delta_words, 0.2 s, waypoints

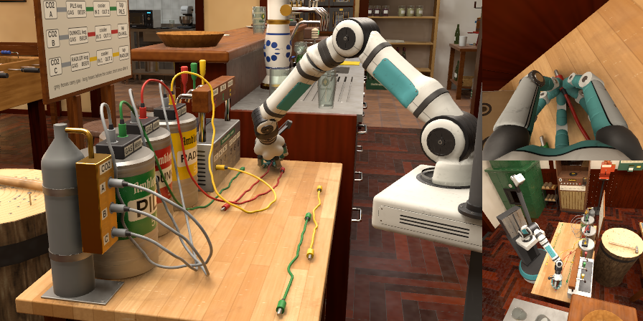R 108 528 1876, 14 72 68, -15 69 -71, 10, tips 0 -13 142, 11 -4 142, 9 9 143, -10 10 143, -12 -4 142. Base. Camera 547, 0 27 96, 100 0 0

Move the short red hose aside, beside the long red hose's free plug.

R up 2 cw 1 open 21t500490504i510497505m504511504r496511504l490497504
